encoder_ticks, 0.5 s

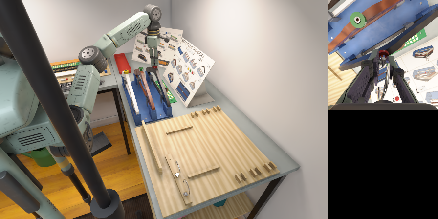R joints -72 113 80 55 76 111 46, 678 408 238, 0 0 -100, 56 83 0, 15. Torso joints 603. Base. Camera 376 -520 681, 27 73 -63, 93 -37 -3
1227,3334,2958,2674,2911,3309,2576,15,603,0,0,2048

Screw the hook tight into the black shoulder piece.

1231,3317,2925,2674,2944,3327,3225,0,603,0,0,2048
